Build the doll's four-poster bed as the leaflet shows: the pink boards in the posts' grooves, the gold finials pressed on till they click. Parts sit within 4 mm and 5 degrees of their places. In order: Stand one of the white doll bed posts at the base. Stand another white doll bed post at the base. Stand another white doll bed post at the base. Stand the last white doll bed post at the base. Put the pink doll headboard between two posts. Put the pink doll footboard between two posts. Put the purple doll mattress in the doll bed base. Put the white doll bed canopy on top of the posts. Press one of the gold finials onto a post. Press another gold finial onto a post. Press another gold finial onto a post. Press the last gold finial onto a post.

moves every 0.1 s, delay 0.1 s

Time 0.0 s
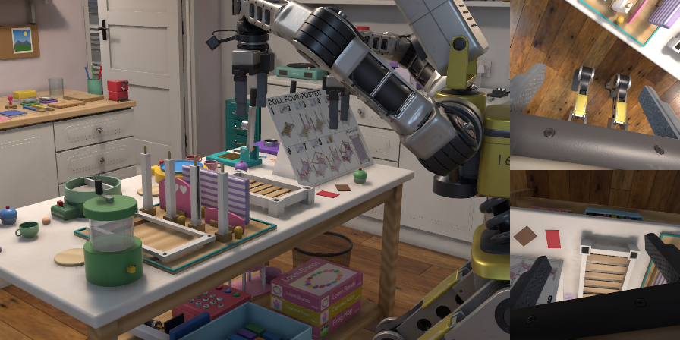C516 R555582659500600500466500406110e609540705 L499561588500600500534500594110e530518524

hold
R500497500 L500497500
R500490500e500491500 L500490500e500491500
R500482500e500482500 L500482500e500482500
R500476500e500477500 L500476500e500477500
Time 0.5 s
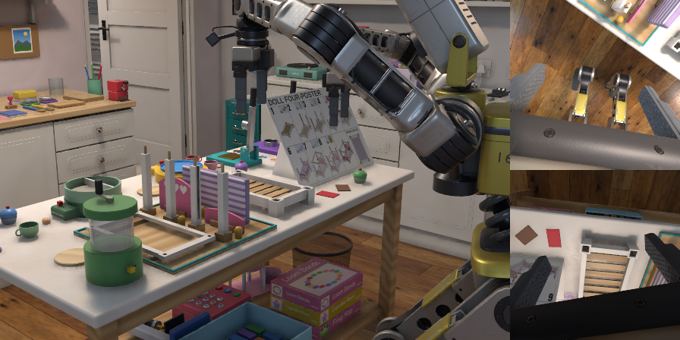C516 R555578659500600500466500406110e609536705 L499557588500600500534500594110e530514524

R500475500e500477500 L500475500e501477501
R500476500e500478500 L500476500e501478501
R500482500e500480500 L500482500e500480499
R500490500e500485501 L500490500e498485498
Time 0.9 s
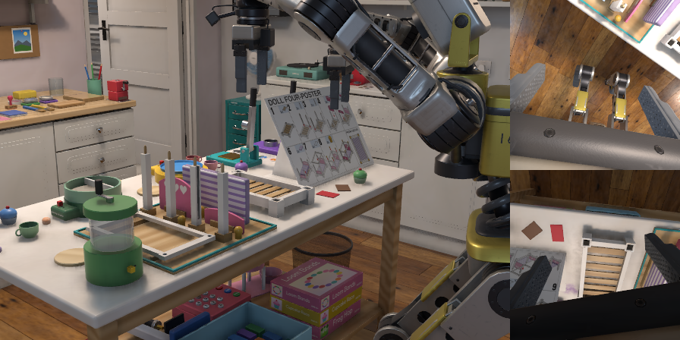C516 R555567659500600500466500406110e609526705 L499546588500600500534500594110e530504525

hold
hold
hold
hold
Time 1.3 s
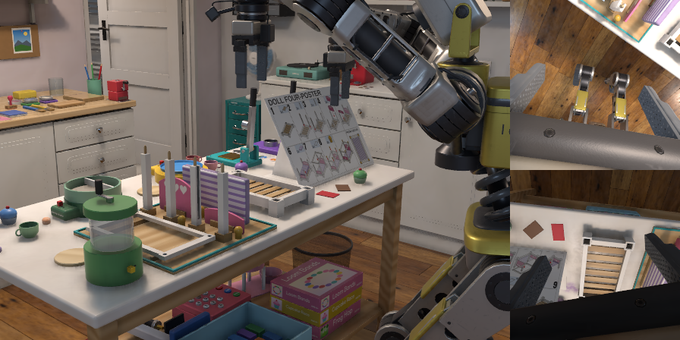C516 R555567659500600500466500406110e609525705 L499546588500600500534500594110e530503524

hold
B505500506
B517500520
B533501539
R497501499 L497502499 B545502553
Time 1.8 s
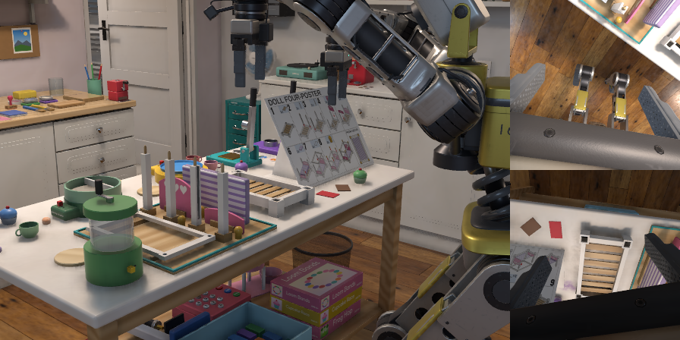C516 R548567658500600500469500405110e596525707 L495546585499600500531501595110e527503521

R497501499 B551503559
B549503557
B540502547
B525501530
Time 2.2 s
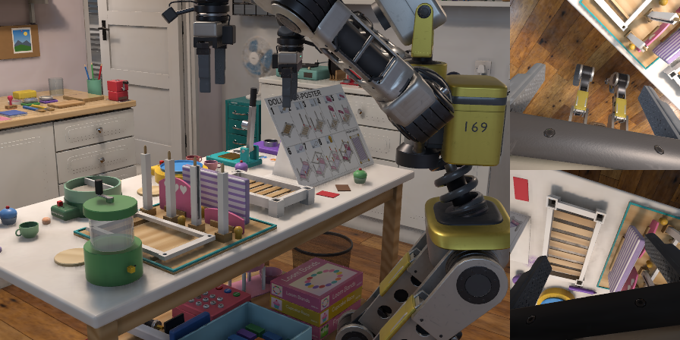C516 R515568651500600500486500401110e555525706 L475546569500600500514500599110e518503512

hold
R503499501 L502498502
hold
hold
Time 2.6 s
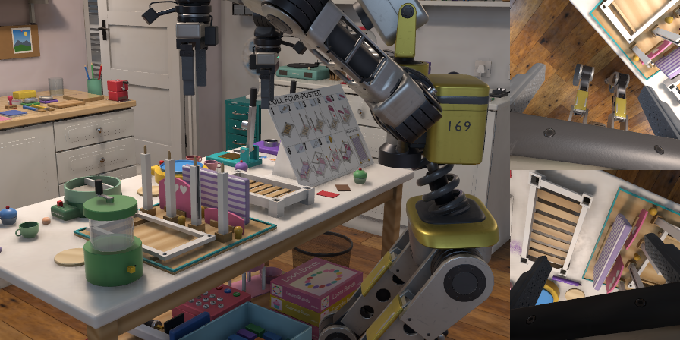C516 R509567648500600500489500401110e551525706 L472546566500600500511500599110e517503511

L499501499
hold
hold
hold
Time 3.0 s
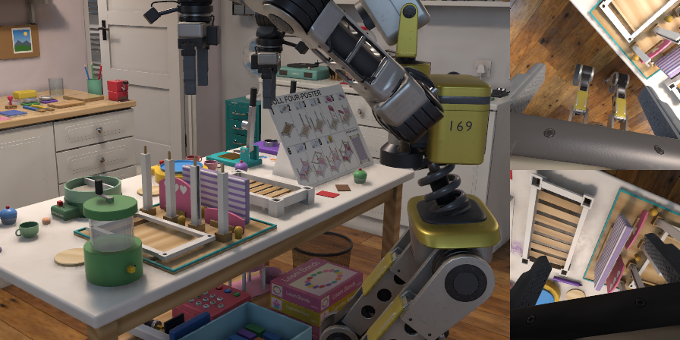C516 R509567648500600500489500401110e551525706 L472546566500600500511500599110e517503511

R489506493500504500460 L501500489
R477511485500508500460 L502500477
R467517478500512500460 L502501464
R461520475500515500475 L503501457
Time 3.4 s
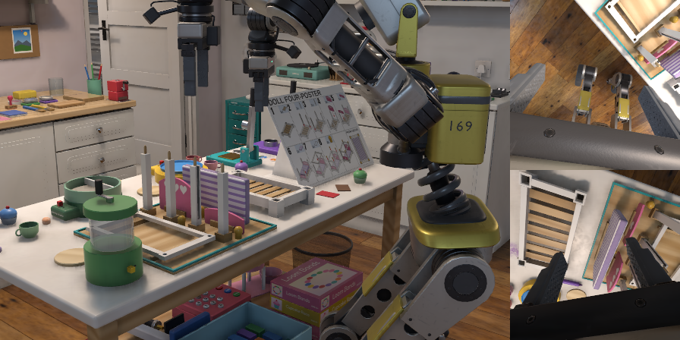C516 R501572643500600500479500402053e543524701 L473546557500600500511500599110e520504504

R458521473500516500500 L504500453e516507467
R457521472500516501500e465499467 L504500453e517507469
R457522472500516501500e467502466 L504500456e516509472
R457522473500515501500e469506464 L503500461e514509476
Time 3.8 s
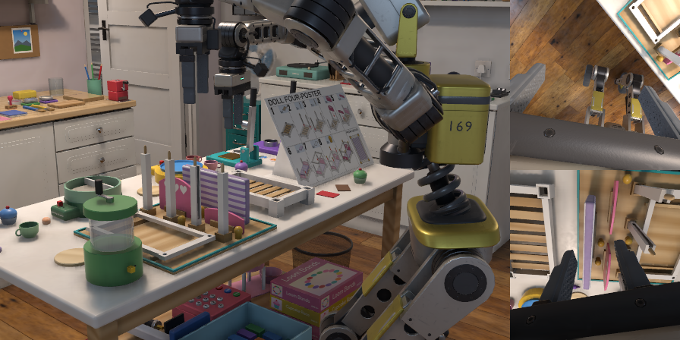C516 R483581631501600500456500410045e528524687 L475546538500600500511500599110e527508490

R458522474500515501500 L503500470
R462520476500514501500 L502500480
R471516481499511501500 L501500490
R480512487499508501500
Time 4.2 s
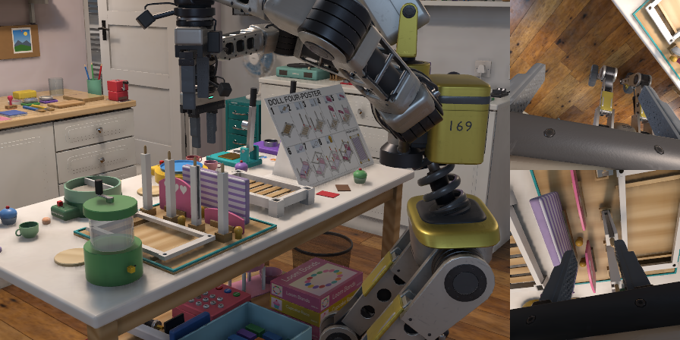C516 R467589621501600500440500420045e517529672 L476546528500600500511500599110e530511485

R489506494
L500500500
hold
hold
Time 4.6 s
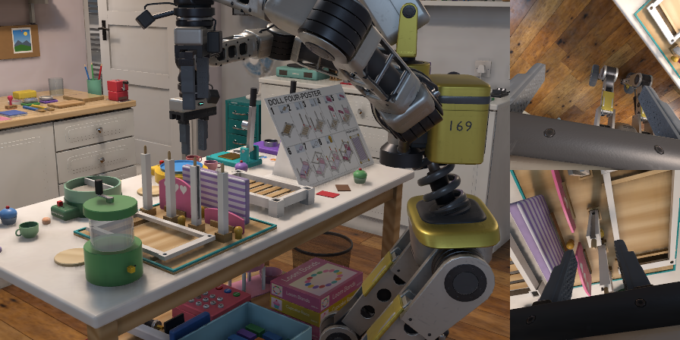C516 R464591619500600500437500422045e516530670 L476546528500600500511500599110e530511485

hold
R500511500
R500523501
R500531501
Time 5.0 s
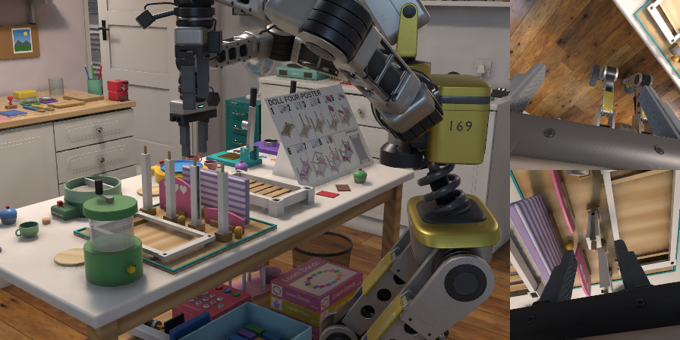C516 R464597619500600500437500422045e515532670 L476546528500600500511500599110e530511485

R500532501
R501528500
R500521500
R500511500
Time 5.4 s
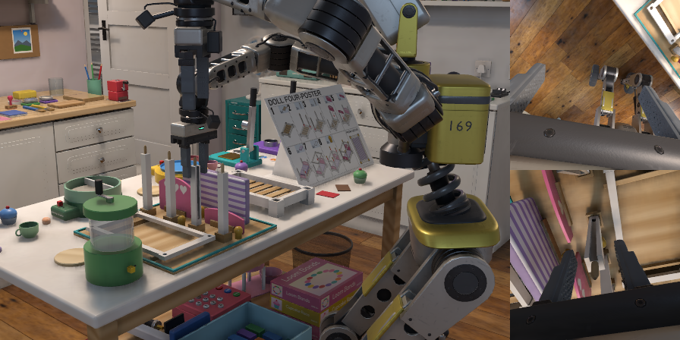C516 R465607619500600500437500422045e514538670 L476546528500600500511500599110e530511485

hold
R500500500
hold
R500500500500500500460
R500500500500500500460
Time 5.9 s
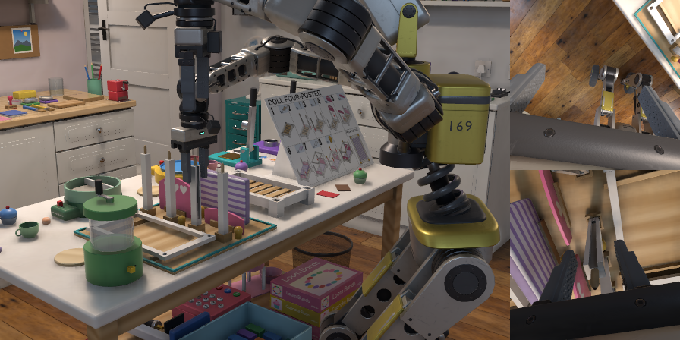C516 R465608619500600500437500422017e514539670 L476546528500600500511500599110e530511485

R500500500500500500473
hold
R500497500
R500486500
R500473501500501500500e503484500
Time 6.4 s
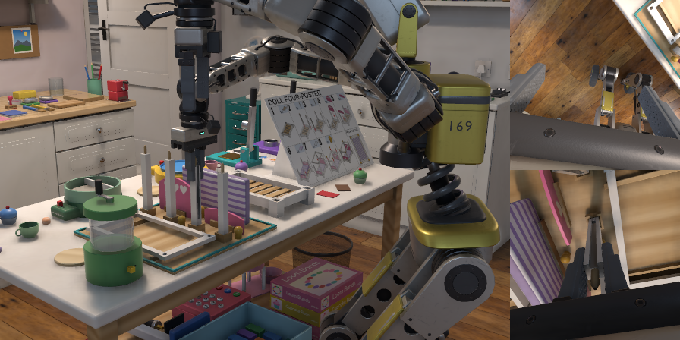C516 R464606619500600500437500422018e514538670 L476546528500600500511500599110e530511485

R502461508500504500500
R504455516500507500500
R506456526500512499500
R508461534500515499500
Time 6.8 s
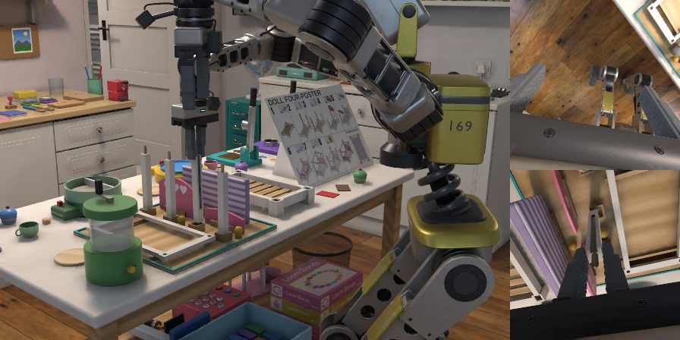C516 R466591624499600500431499427006e519528675 L476546528500600500511500599110e530511485

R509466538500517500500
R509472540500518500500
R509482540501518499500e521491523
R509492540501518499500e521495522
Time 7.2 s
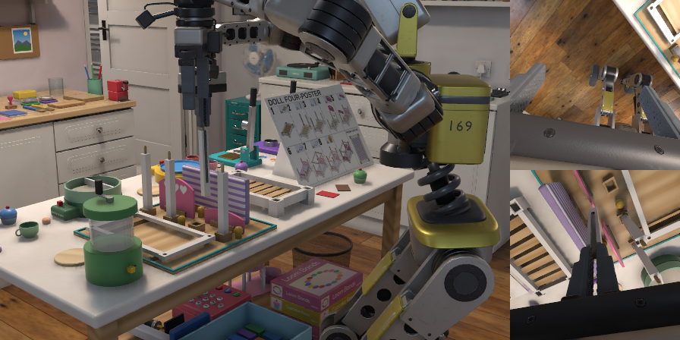C516 R470576643500600500413500450006e528523686 L476546528500600500511500599110e530511485

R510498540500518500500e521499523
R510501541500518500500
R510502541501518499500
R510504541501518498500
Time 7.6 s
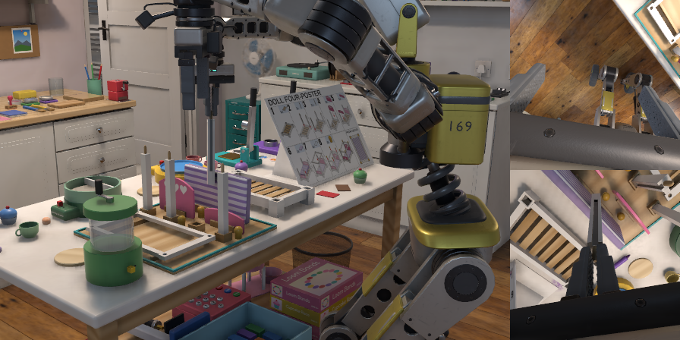C516 R473576658499600499404499473006e537524696 L476546528500600500511500599110e530511485

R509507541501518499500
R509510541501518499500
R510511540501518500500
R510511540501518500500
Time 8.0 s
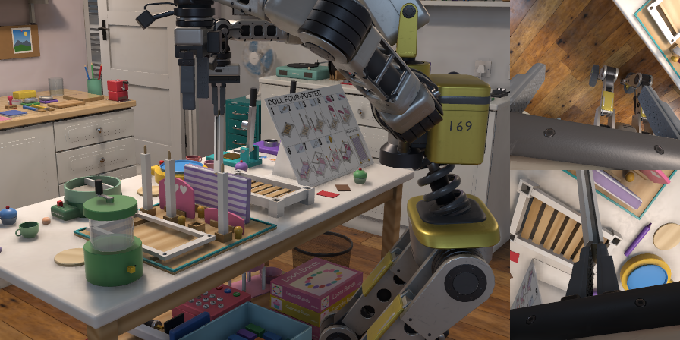C516 R477579676500600500400500500006e545528704 L476546528500600500511500599110e530511485

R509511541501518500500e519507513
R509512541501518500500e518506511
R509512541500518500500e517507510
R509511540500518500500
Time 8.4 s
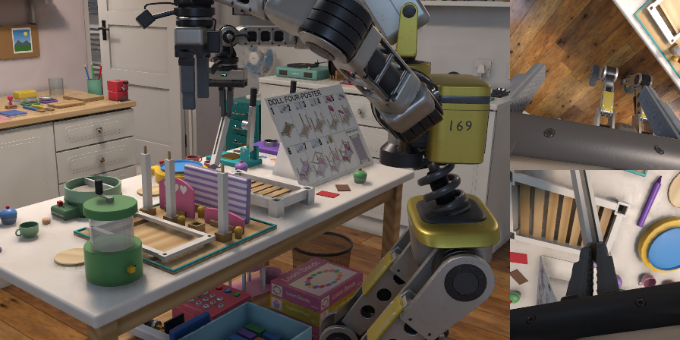C516 R482585696500600500405500530006e552531709 L476546528500600500511500599110e530511485

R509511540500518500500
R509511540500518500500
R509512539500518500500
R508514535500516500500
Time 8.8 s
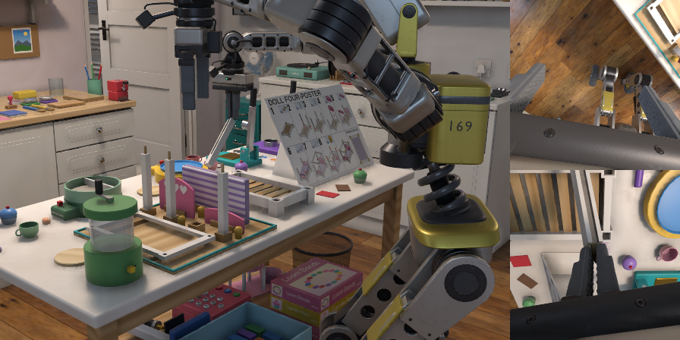C516 R485589711500600500414500552006e557535712 L476546528500600500511500599110e530511485

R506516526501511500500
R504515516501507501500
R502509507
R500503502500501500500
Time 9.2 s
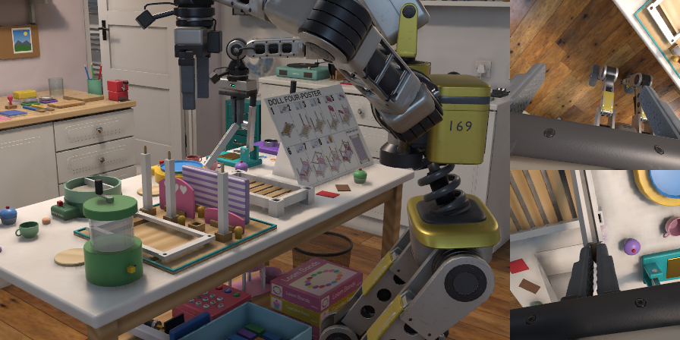C516 R487596721500600500423500564006e559538713 L476546528500600500511500599110e530511485

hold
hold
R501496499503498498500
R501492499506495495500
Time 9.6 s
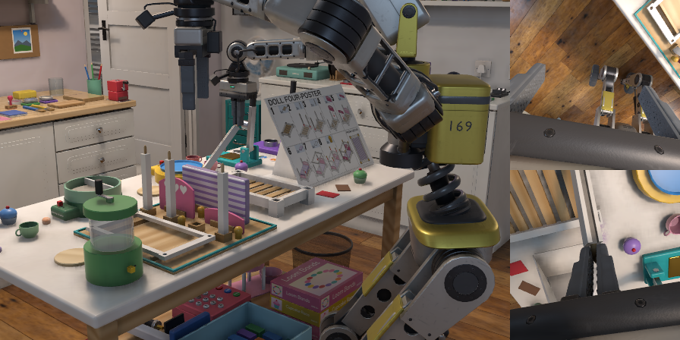C516 R487596721501600501423500564006e558538713 L476546528500600500511500599110e530511485

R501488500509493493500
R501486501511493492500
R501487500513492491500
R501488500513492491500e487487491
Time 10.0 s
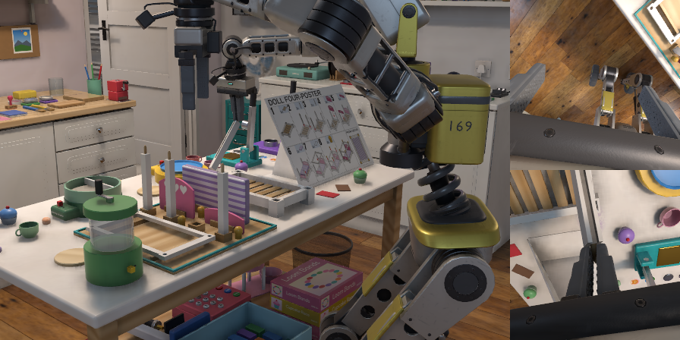C516 R488591721510598516417499556006e553534710 L476546528500600500511500599110e530511485

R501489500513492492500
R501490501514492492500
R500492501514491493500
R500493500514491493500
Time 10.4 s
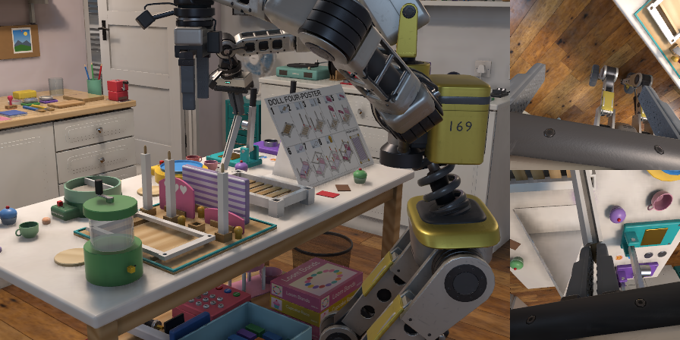C516 R488586721519591537411499545006e549530707 L476546528500600500511500599110e530511485

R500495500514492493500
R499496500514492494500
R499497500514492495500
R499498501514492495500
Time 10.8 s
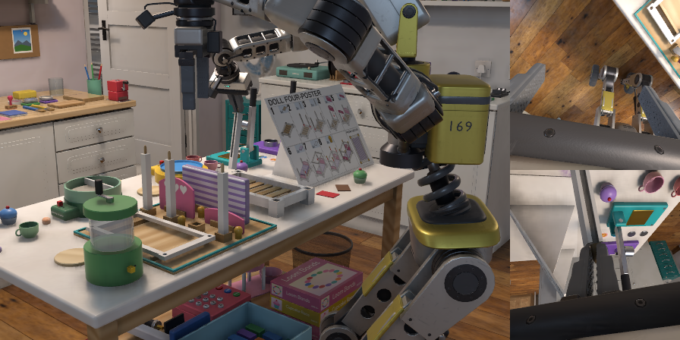C516 R488584721520579558406500534006e546528704 L476546528500600500511500599110e530511485

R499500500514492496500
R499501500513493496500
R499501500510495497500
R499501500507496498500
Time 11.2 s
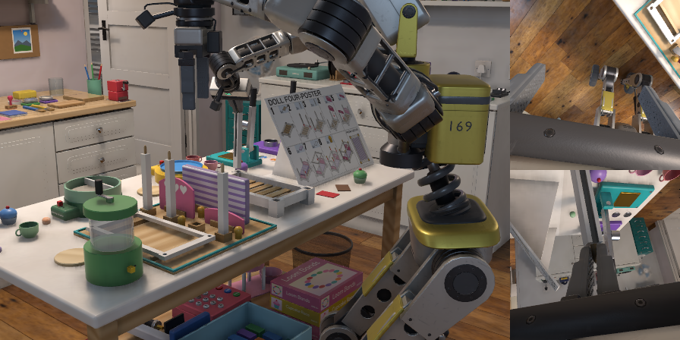C516 R487584721517563576403500522006e543527702 L476546528500600500511500599110e530511485

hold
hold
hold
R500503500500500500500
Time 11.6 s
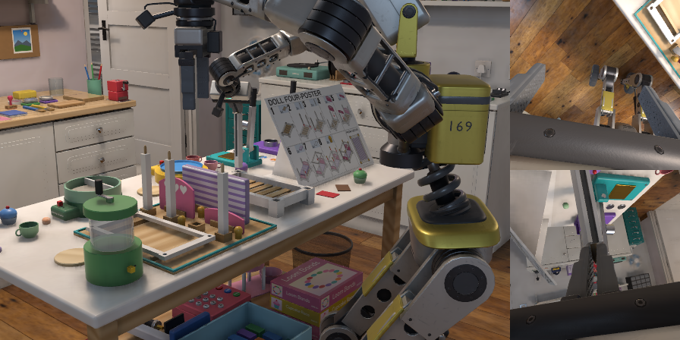C516 R487584721516561578402500520006e542527702 L476546528500600500511500599110e530511485

R501506500
R501508500501500500500
R500508500
R500508500e499507502
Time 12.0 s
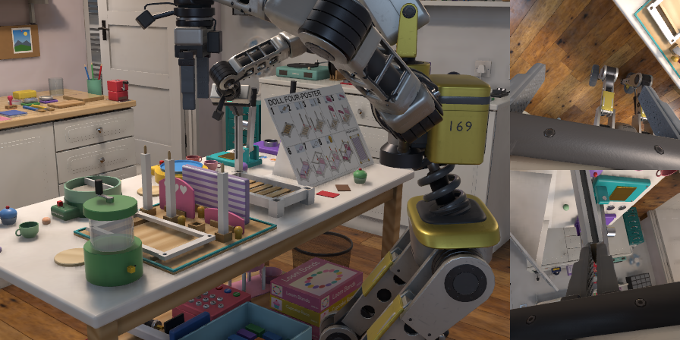C516 R487587721516560578402500520006e542528702 L476546528500600500511500599110e530511485

R500508500e500509503
R500511500
R500514500
R500516500
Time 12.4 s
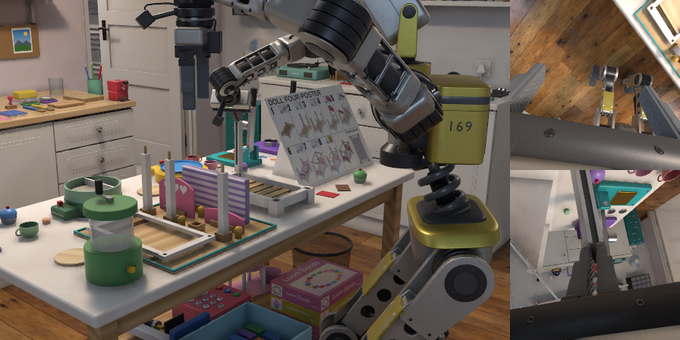C516 R487593721516560578402500520006e541532702 L476546528500600500511500599110e530511485

R500516500
R500510500
hold
hold
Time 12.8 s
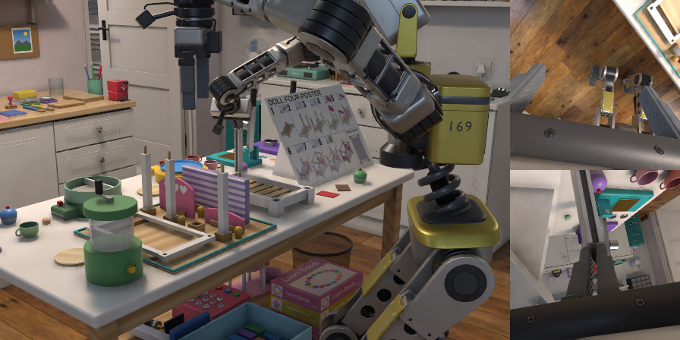C516 R487596721516560578402500520006e540534702 L476546528500600500511500599110e530511485

R500500500500500500539
hold
hold
hold
R499493499499500500500
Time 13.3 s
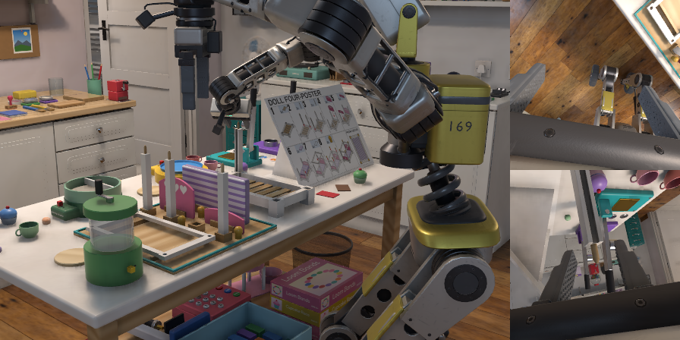C516 R487596721516560578402500520045e540534702 L476546528500600500511500599110e530511485

R499482498
R496477490497501502500
R490481477494503503500
R483488465491505504500
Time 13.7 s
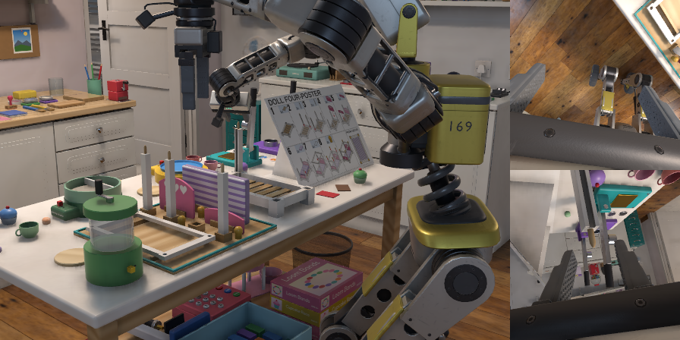C516 R485588716516564575403498522045e540530701 L476546528500600500511500599110e530511485

R479497456488507506500
R478503451486508507500
R477504450486508507500
R477504450486507506500
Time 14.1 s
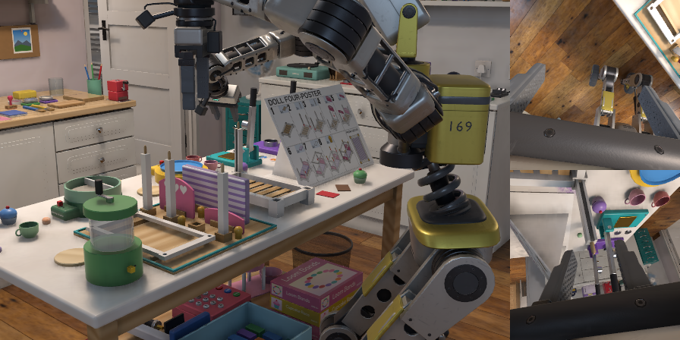C516 R477588699517577561405495532045e531530693 L476546528500600500511500599110e530511485

R477504450486507507500
R477503450486507507500e482501479
R476503449486507507500e483502478
R476503449486507507500e483503477
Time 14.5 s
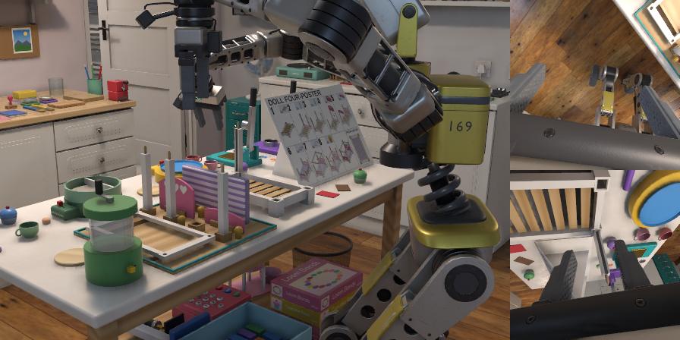C516 R467589677515589542410494543045e523532684 L476546528500600500511500599110e530510485

R476503450486507507500
R476502450486507507500
R476502449486507507500
R476502451486507507500
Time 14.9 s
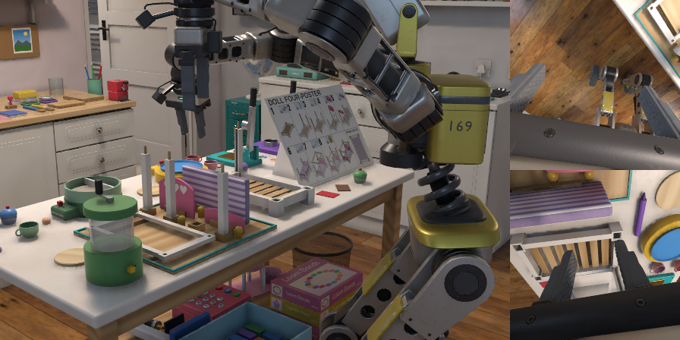C516 R457591655509597521416496554045e516534674 L476546528500600500511500599110e530511485

R477503454487507507500
R481503461489506506500
R486503471492504504500
R491502483495502502500
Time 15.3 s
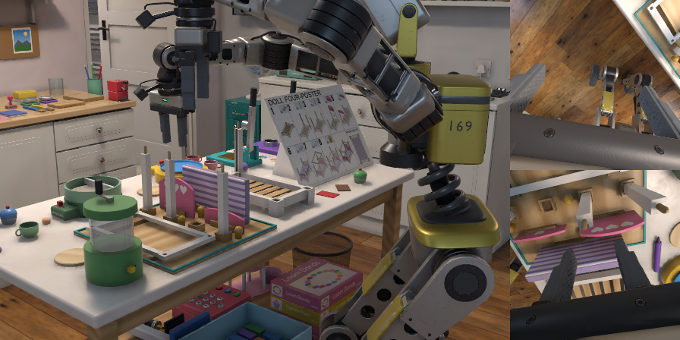C516 R448592636501600504422499562045e512537665 L476546528500600500511500599110e530511485

R496501493498501501500
hold
hold
hold
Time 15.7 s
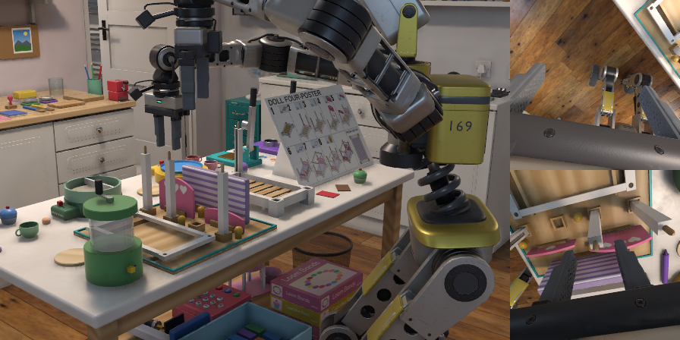C516 R447592633500600501423500564045e512538664 L476546528500600500511500599110e530511485

hold
R500510500
R500521500
R500530501
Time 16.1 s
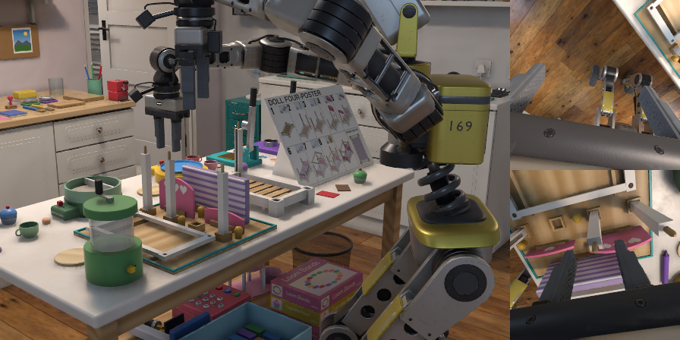C516 R447596633500600501423500563045e512540664 L476546528500600500511500599110e530511485

R500532500
R500527500499500501500
R500519500
R501510500500500500500
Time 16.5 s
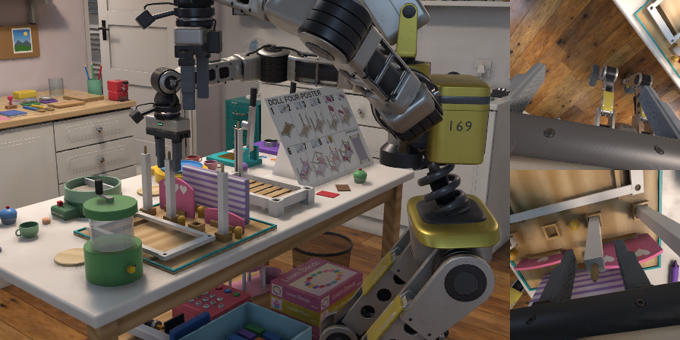C516 R447608634500600500423500563045e512545665 L476546528500600500511500599110e530511485

hold
R500500500
hold
R500500500500500500460
R500500500500500500460
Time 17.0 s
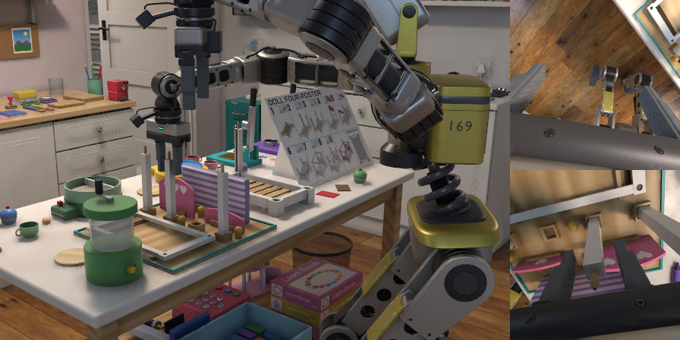C516 R447608634500600500423500563044e511546665 L476546528500600500511500599110e530511485

R500500500500500500469
hold
R500498500
R500487500
R500473501
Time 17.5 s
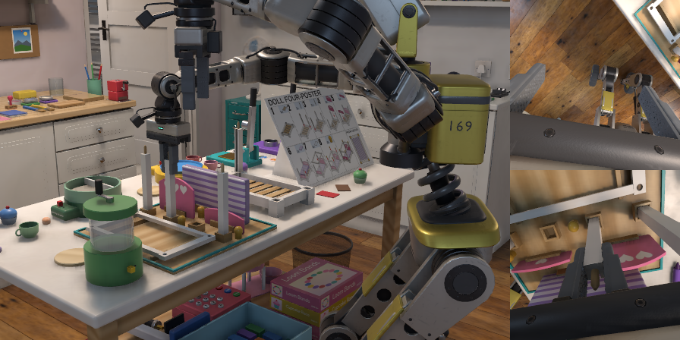C516 R447607634500600500423500563017e512545665 L476546528500600500511500599110e530511485

R502459505
R504453511
R506453521
R509458530
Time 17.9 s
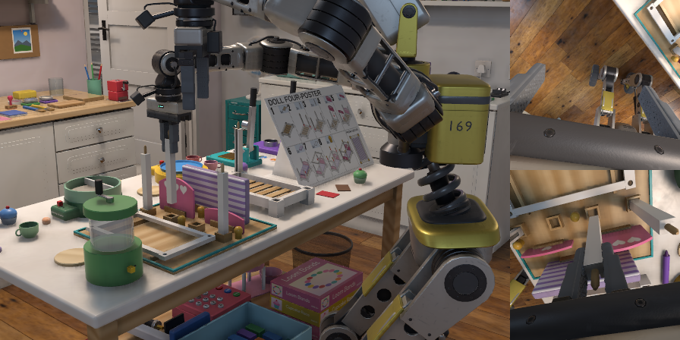C516 R448590637500600500423500563017e514536669 L476546528500600500511500599110e530511485

R512467539
R513476544
R514486548
R515494551e522495531
